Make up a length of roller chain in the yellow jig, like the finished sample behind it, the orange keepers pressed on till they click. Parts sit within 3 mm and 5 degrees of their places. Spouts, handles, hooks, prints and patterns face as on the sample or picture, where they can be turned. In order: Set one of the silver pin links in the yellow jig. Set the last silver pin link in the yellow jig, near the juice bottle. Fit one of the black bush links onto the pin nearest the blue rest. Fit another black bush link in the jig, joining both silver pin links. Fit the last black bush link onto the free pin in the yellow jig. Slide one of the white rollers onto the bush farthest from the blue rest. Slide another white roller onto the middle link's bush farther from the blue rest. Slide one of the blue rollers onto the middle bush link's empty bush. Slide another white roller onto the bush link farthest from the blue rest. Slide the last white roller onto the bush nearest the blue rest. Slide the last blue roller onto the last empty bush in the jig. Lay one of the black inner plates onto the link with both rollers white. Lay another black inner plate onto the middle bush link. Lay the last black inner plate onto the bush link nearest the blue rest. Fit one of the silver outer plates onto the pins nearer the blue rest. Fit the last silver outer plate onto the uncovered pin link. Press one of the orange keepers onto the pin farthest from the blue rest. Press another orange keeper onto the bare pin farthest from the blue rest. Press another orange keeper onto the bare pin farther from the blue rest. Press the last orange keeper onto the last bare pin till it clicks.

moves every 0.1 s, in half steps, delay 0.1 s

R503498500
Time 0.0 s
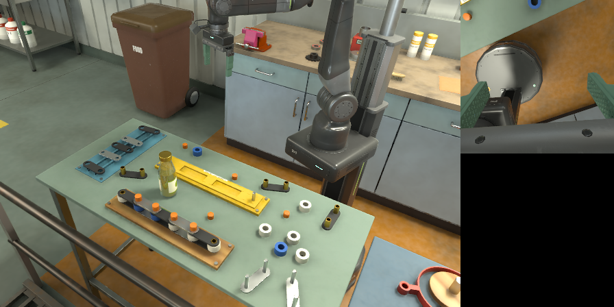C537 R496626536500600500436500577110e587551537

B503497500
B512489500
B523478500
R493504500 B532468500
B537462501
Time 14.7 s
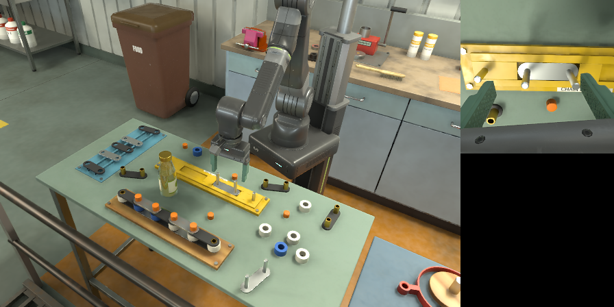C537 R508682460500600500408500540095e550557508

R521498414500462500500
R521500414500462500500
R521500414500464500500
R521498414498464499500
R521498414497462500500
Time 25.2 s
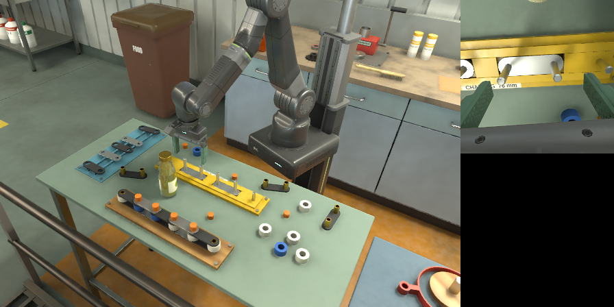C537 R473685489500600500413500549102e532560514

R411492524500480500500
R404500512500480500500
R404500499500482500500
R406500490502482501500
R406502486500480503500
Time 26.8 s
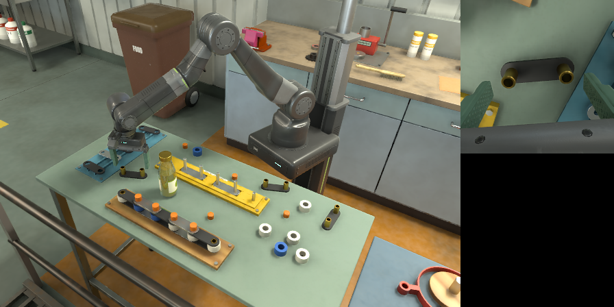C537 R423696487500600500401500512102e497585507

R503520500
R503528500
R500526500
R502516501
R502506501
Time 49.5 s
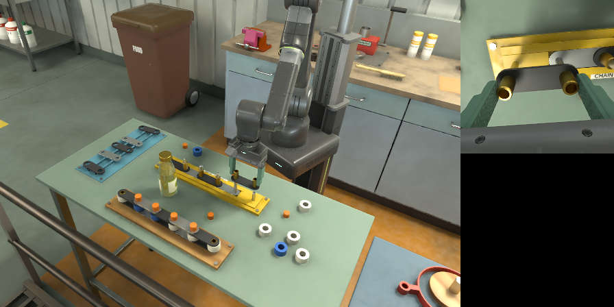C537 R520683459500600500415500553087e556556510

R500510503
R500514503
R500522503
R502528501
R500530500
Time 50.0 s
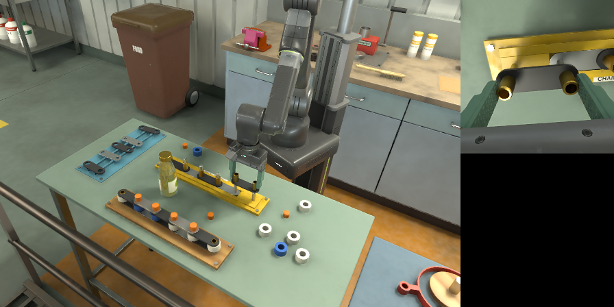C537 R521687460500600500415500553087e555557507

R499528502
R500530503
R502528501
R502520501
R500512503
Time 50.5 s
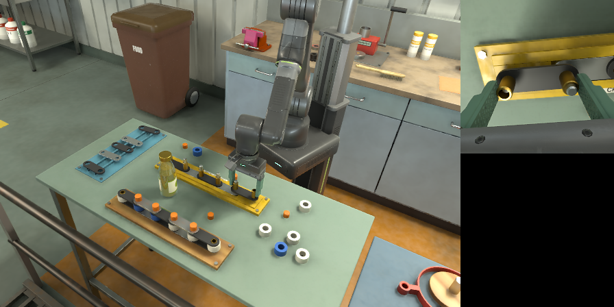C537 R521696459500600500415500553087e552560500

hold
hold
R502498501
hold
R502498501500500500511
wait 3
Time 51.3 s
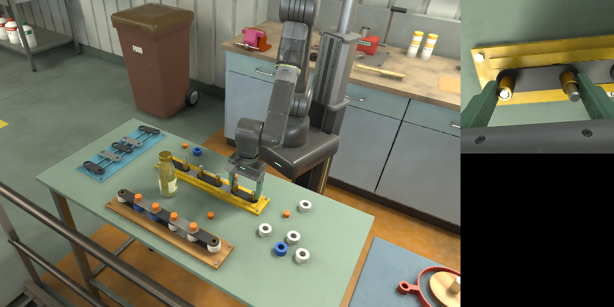C537 R521698459500600500415500553087e552561498

hold
hold
R499496502
R499480502
R502458501
R508432496500502500500
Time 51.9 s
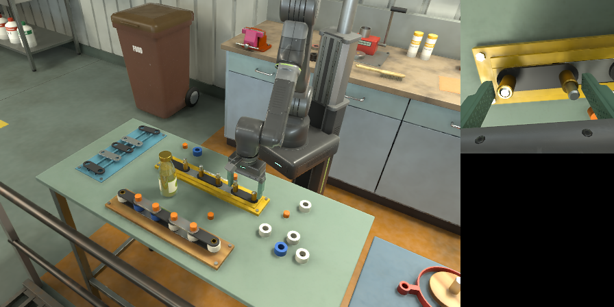C537 R521696459500600500415500553098e552560500

R517420483500504500500
R536438457500508500500
R556466434500510500500
R567486423500512500500
R569494419500512500500
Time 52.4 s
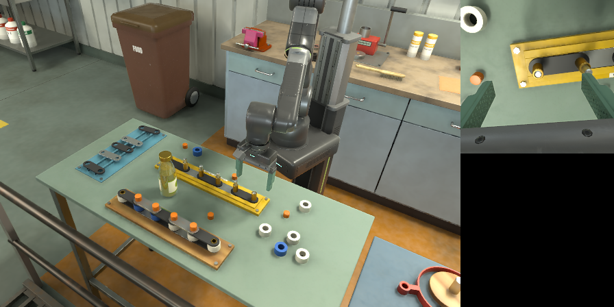C537 R528680450500600500418500558098e559556508

R569500419500512500500
R568504421498512499500
R566518424498512499500
R561534431498512499500
R549558444500512500500
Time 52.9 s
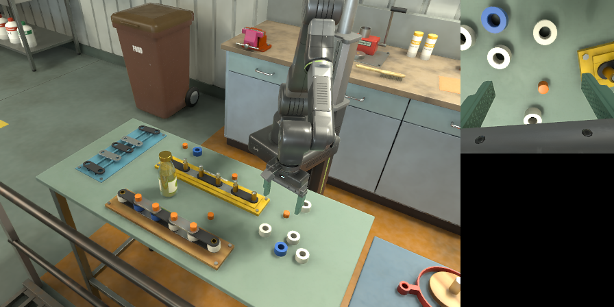C537 R547682428499600500426499567098e567561495

R535574459498510499500
R518568479498508499500
R506550495
R502526501498502499500
hold
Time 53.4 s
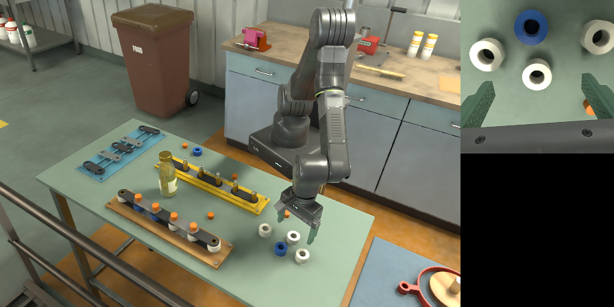C537 R556699418500600500432499573098e570572478

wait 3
R499498502500500500460
R499498502500500500460
R500498503500500500460
hold
R500500503500500500460
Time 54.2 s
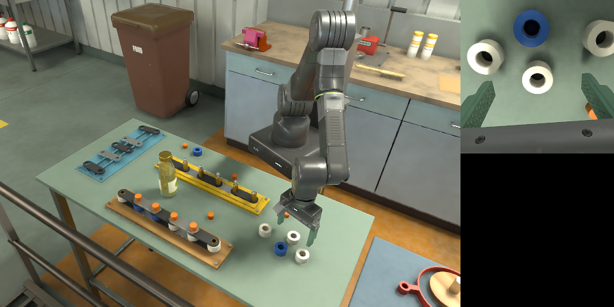C537 R556699418500600500432500573095e570572478

R499500502500500500478
hold
hold
R500498503
hold
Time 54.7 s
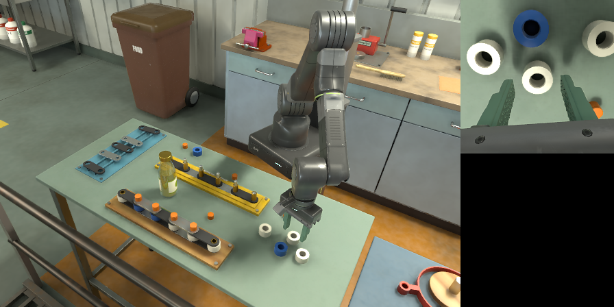C537 R556699418500600500432500573051e570572478

R500500503
R499512502
R499526502
R499530502
R500526503
R500514503
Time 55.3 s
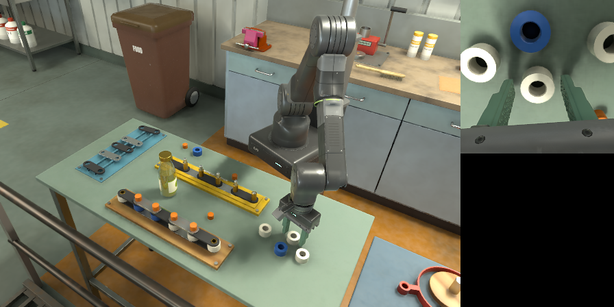C537 R555705418500600500432500573051e570574475

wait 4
R499498502500500500460
R499498502500500500460
R500498503500500500460
hold
R500498503500500500490
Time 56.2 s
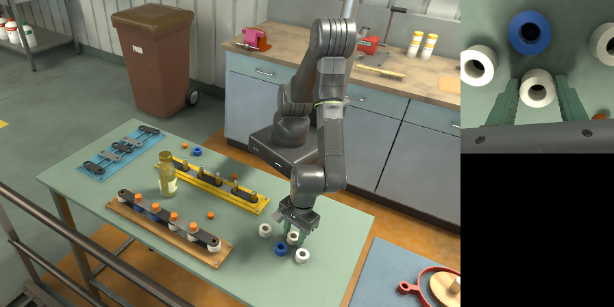C537 R555706418500600500432500573035e570575474

R499498502500500500490
R499490502500500500490
R499474504
R494452511500504500500
R487434521500508500500
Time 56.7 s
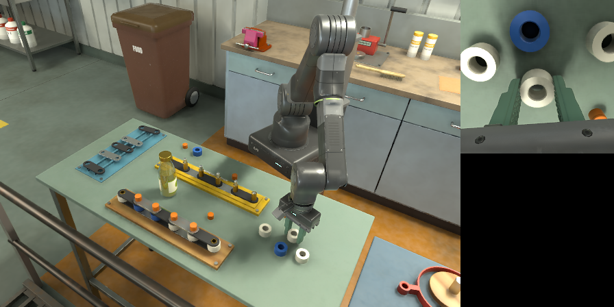C537 R555702418500600501432500573035e570574476

R475428534500512500500
R462436552500512500500
R453454564500512500500
R447474572500514500500
R443488577500514500500
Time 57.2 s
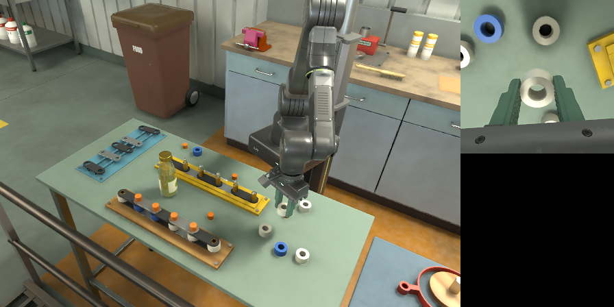C537 R546687431500600500441500580035e566563491

R443496580500512500500
R446504577502512501500
R447510572502512501500
R456516560500510500500
R470522540499508502500
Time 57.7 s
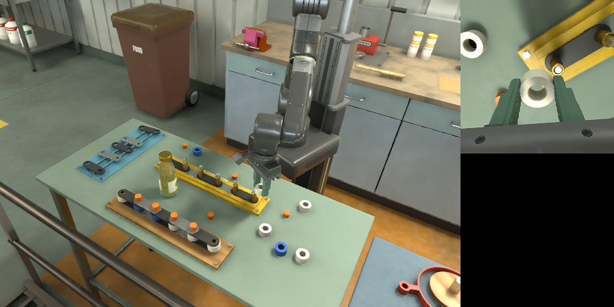C537 R531688451500600500451500587035e560558502

R485518521
R496508509
hold
hold
hold
R500504500
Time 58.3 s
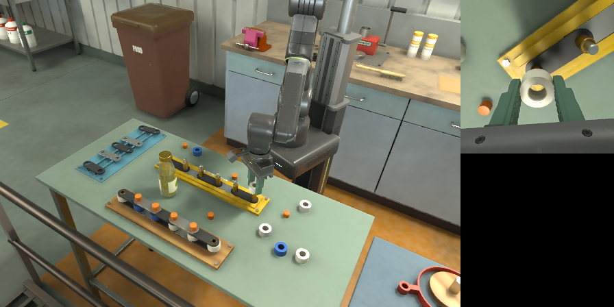C537 R528691455500600500453500588035e557558503

R498510499500502500500
R500514500
R499516502
R500528503
R500538503
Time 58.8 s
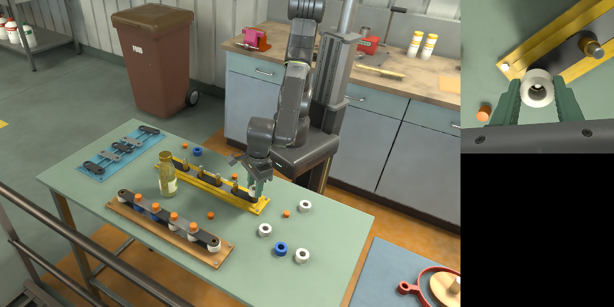C537 R528696455500600500454500589035e556560498

R500530503
R499516502
hold
hold
R502500501500500500516
hold
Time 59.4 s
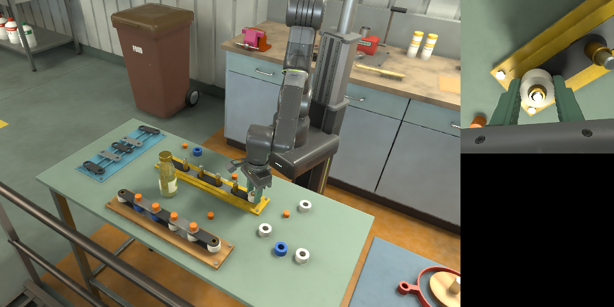C537 R528700455500600500454500589035e555562494

hold
hold
R500496503
R500478503
R501460498
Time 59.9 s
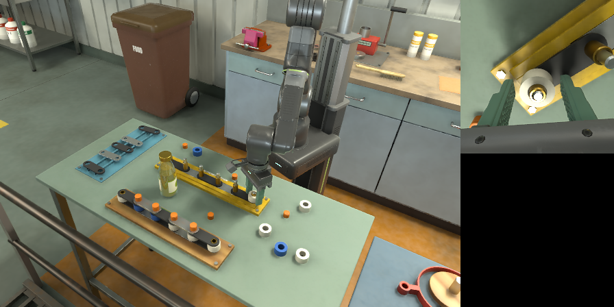C537 R528700455500600500454500589051e555562494

R510444483
R524440463
R538458438
R548480421
R552494412
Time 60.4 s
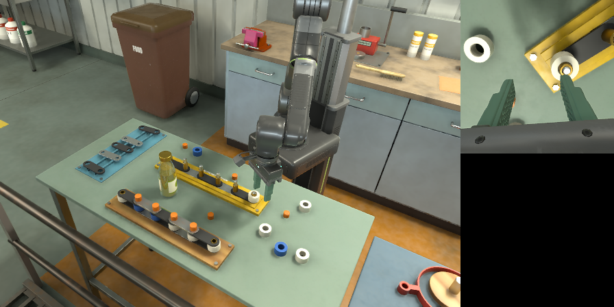C537 R534687444500600500454500589051e560559500

R555498412
R554500413
R553500415
R551504414
R551512414
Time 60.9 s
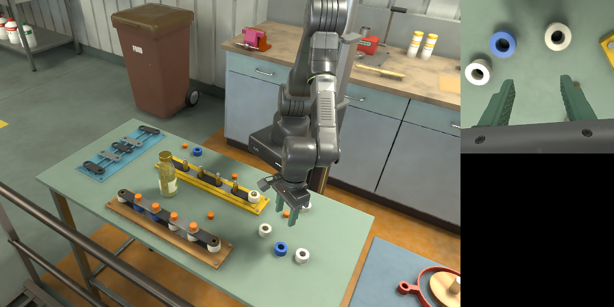C537 R550687417499600501454499589051e568568484

R547530423
R539546437
R526550462
R512542484
R502522497
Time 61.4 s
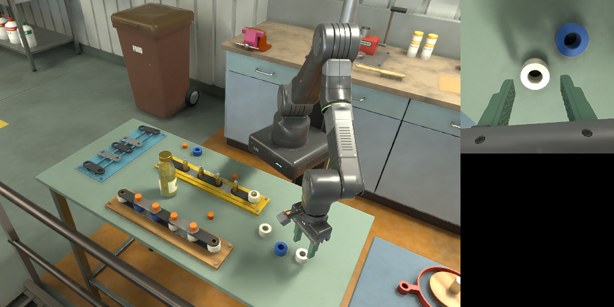C537 R559698402500600501454499589051e572578471

hold
hold
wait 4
R498498503
hold
hold
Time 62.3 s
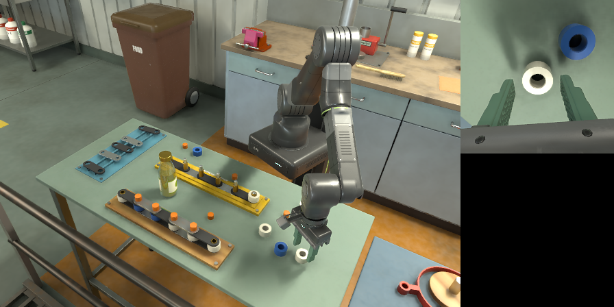C537 R559699402500600500454500589051e572579470

hold
R500512503
R503526502
R503530502
R500524503
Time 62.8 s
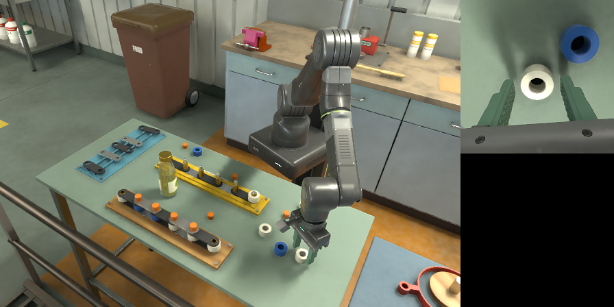C537 R560704402500600500454500589051e572581468

R499514502
hold
R500498503
hold
R500498503500500500460
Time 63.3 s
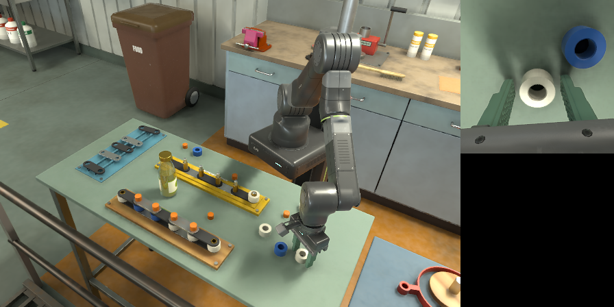C537 R559706402500600500454500589051e572582467

R500498503500500500460
R499498502500500500460
hold
R500498503500500500465
hold
R500496503
R499480502
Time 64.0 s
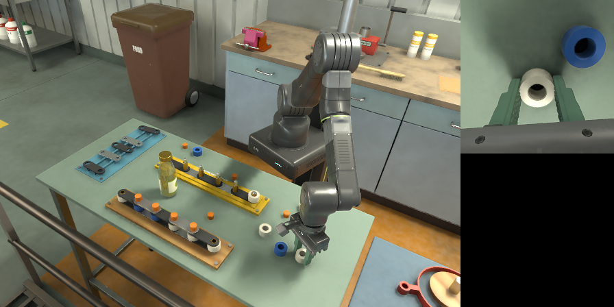C537 R559706402500600500454499589035e572582467

R496458505
R491434513498502499500
R483418523500506500500
R469418539500508500500
R457430555500506500500
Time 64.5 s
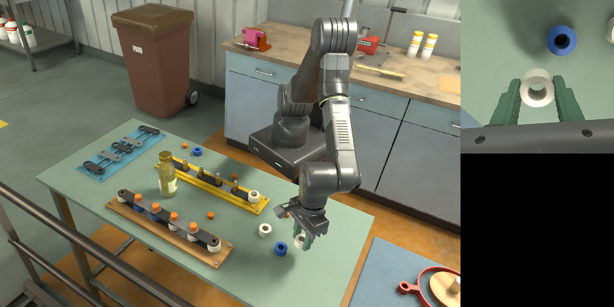C537 R556690405500600500456500590035e571575475

R445452568500506500500
R437474575502508501500
R433490577502508501500
R433496580500508500500
R433498580500508500500
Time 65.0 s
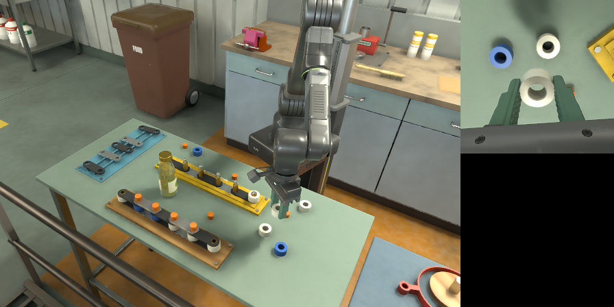C537 R540682424500600500462500593035e564564490

R433498580500506500500
R433500580502506501500
R433500580502508501500
R433498580500508500500
R433498580500508500500
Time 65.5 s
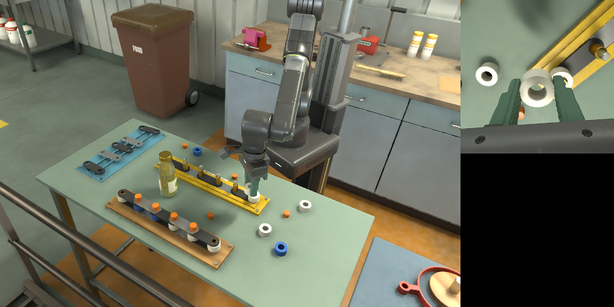C537 R520682448501600500470501595035e555558504

R433498580502508501500
R433502577502506501500
R434506576502506501500
R439512572502506501500
R456520552499506502500
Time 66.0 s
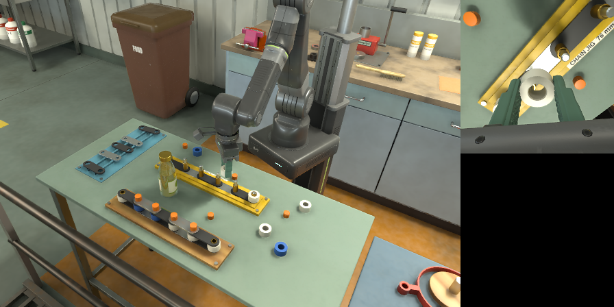C537 R502683469501600500476500597035e548556511

R473524533
R488516516502502501500
hold
hold
hold
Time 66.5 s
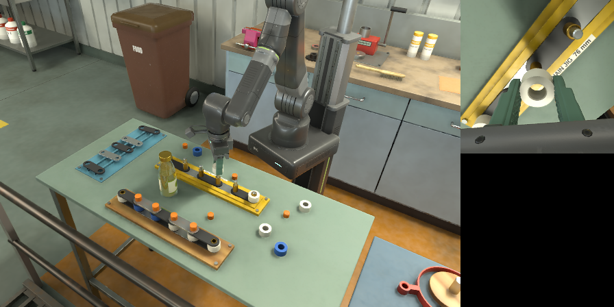C537 R498687473500600500478500597035e545557511

hold
hold
R503500500
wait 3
R500504500
R500508500
R502512501
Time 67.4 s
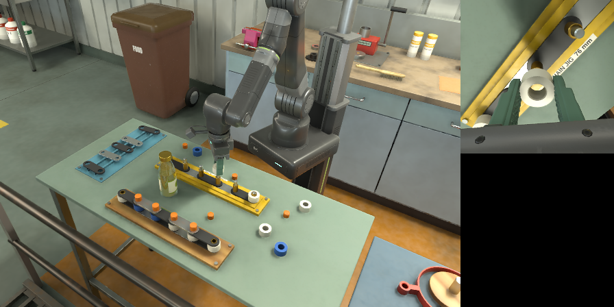C537 R498688473500600500478500597035e544558510

R500516503
R500526503
R502536501
R502540501
R502538501
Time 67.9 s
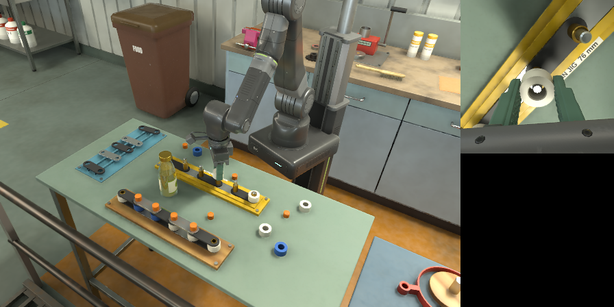C537 R498695473500600500478500597035e540561504

R500526503
R500514500
R502506501
hold
hold
